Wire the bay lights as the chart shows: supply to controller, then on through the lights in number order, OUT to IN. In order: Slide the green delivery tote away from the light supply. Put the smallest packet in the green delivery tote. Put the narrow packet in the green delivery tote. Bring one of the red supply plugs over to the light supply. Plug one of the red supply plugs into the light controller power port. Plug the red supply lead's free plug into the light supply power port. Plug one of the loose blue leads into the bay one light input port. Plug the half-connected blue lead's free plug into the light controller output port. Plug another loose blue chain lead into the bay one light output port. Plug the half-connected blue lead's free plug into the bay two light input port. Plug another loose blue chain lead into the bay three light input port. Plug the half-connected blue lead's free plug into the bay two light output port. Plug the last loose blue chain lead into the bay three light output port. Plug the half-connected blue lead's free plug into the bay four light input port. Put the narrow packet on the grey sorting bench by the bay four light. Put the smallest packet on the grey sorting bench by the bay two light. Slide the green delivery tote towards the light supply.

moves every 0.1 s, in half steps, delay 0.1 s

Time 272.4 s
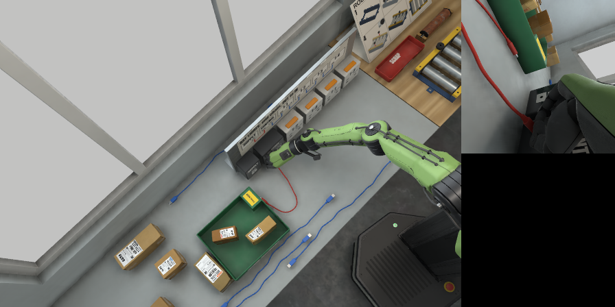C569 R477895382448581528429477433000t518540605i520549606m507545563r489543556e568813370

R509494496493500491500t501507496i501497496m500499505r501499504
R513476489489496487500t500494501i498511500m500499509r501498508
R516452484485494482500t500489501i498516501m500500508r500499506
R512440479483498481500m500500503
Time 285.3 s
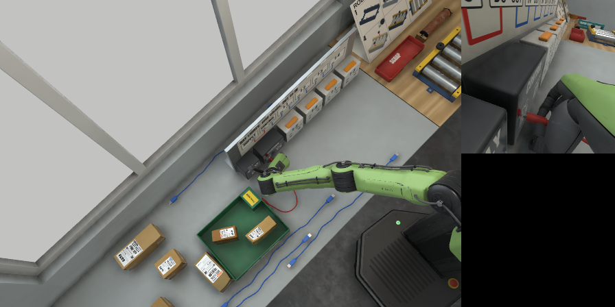C569 R480899382475592530572497569000t517536605i519555607m506545563r490543556e543833343

R496498502
R492498505499500502500
R491498507
R490498506
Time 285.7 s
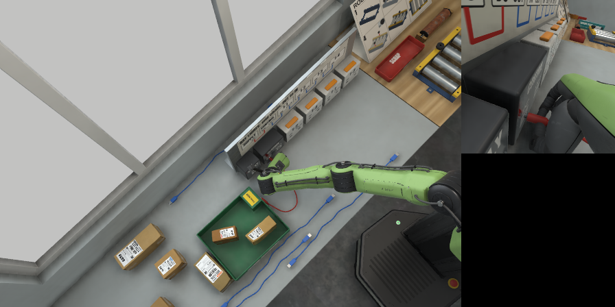C569 R480899382475592529572497569000t516537605i519555608m506545563r490543556e542832343

R489498507499500502500
R488500509498500503500
R487498511
R488498509
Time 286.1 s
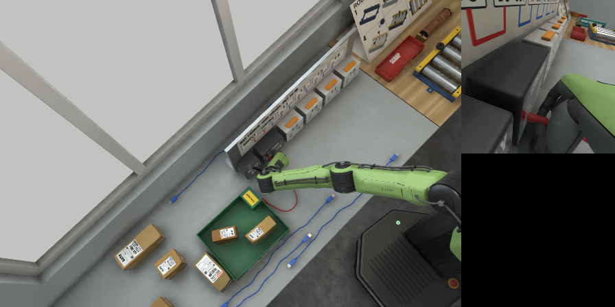C569 R479900383474592529572499569000t516537604i519556608m506545563r490543556e541831343

R488496509499498502500
R487498511
R487498511t505517491i505480486
R488496509497500501500
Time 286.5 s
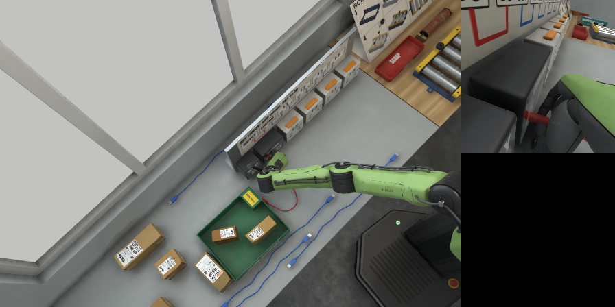C569 R478900383473592528572499570000t515539603i519555608m506545563r490543556e541832343

Rt505516492
hold
hold
R496496507
R497498505t504514494i504482488
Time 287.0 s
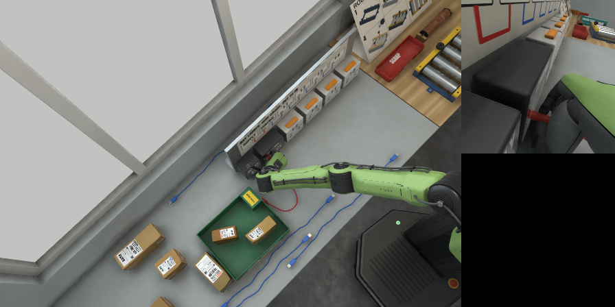C569 R478900383474592528572500569000t515539603i519555609m506546562r490543555e540831342

R498500503t504512495i504484489
R502500501t504511496
R503502499i504485490
R504500498502500501500i503486490
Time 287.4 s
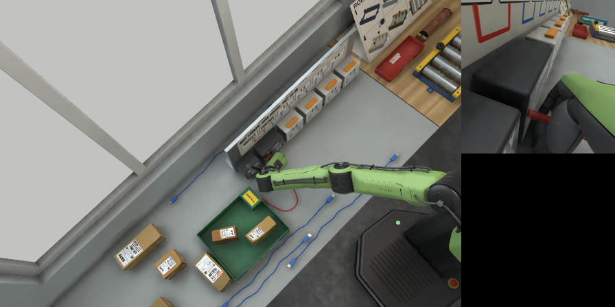C569 R478900383473592527572500569000t516539603i519554609m506546562r490543555e540830342

hold
Rt502507497i502491494
hold
hold
Rt501504498i501495497m500500501
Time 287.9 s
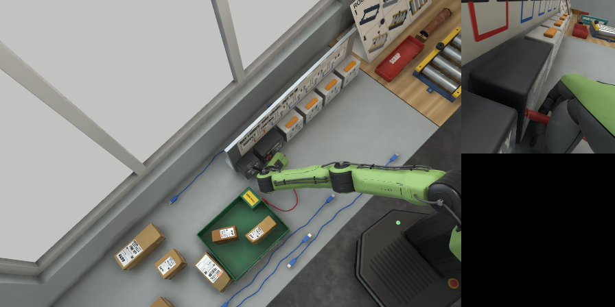C569 R478901383473592528572500569000t517539605i519553609m506546562r490543555e541831342

Rt500500499i500499500m500501500
Rt500499500i500501500m500501500
Rt500497500i500502499m500499500
Rt500496501i500503499m500499500
Rt500492501i499510499m500500502r500499502
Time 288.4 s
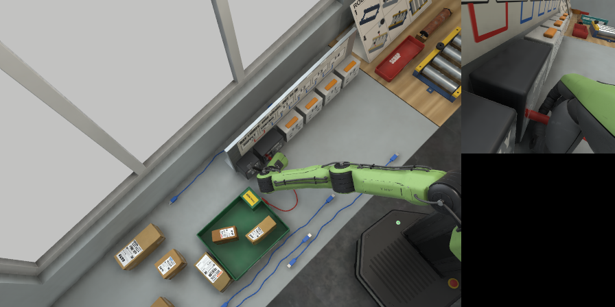C569 R478900383473592528572500569000t517536605i519555609m507546562r490543555e541831342

Rt500490502i499514498m500498507r500499505
Rt500495501i499510499m500496509r500499505
Ri499503499m500499508r500499505
Ri500499500m500500507r500499505
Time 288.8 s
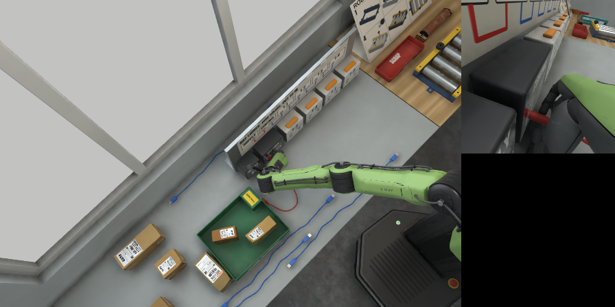C569 R478900382473592528572500569013t517527607i517568608m507542569r490542560e541831342

Rm499501508r500499504
Rm499501508r500499503
R499496502501500498500m499502508
R499484502504500498500
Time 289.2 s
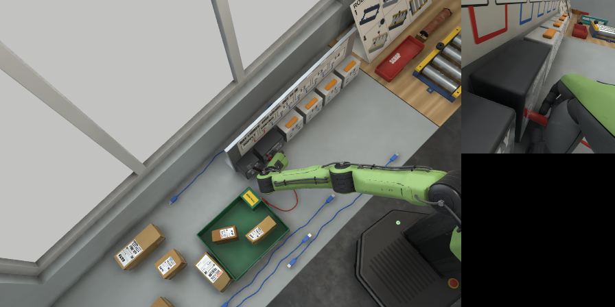C569 R478900382473592528572500569012t517528607i518567608m506543575r490541565e541831342

R501468498508502498500
R506454490511502497500m500501503
R504444474511492497500m501499498
R496444456506478494500m501499496
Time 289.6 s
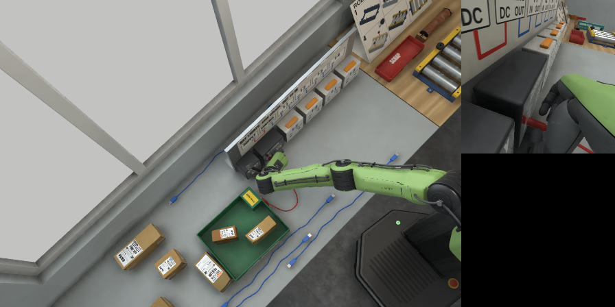C569 R479893381474591533572495569013t517528607i518567608m506544581r490540566e544832346

R490452447501468494500m500499496
R489466444500464493500m500499498
R493480445499462495500m500500497
R499490443498462496500m500500498
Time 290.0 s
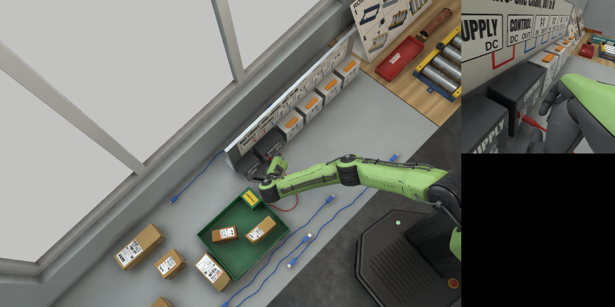C569 R477884370471592527554492584012t517528607i518567608m506543577r490540566e549835350

R506496443498464496500m500501498
R513502440496464495500
R522516436495464492500
R536532433494466490500
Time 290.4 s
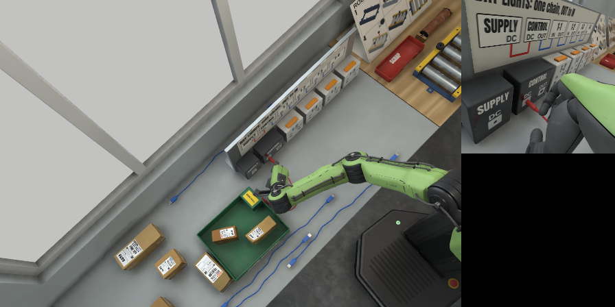C569 R478883358468593517530493595012t517528607i518567608m506544574r490540566e555838353

R544546438493470489500
R546552446493476489500
R541550459492484490500
R529538471494490494500
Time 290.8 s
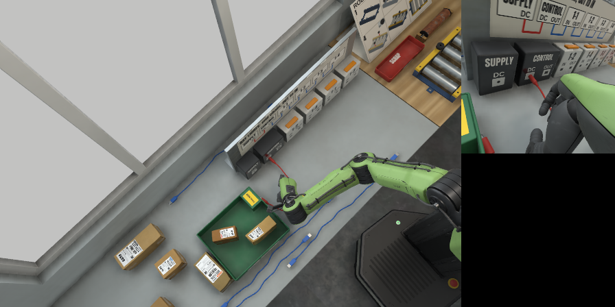C569 R487892346473596506510496599013t517528607i518567608m506544574r490540566e563844353

R516524481496494495500
hold
R502502497
hold
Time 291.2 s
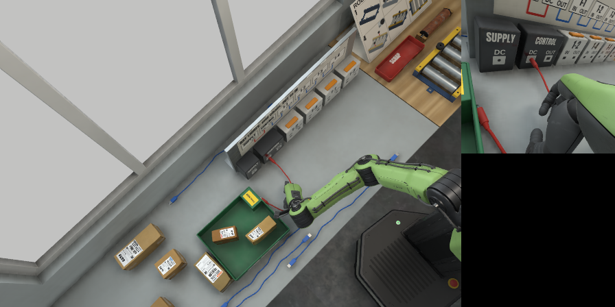C569 R490897343475597503507499600013t517528607i518567608m506544574r490540566e565845352

hold
R500502500500492500500t500505500i500495500
R499504502501482498500
R499506502502474497500t501504500i501495500
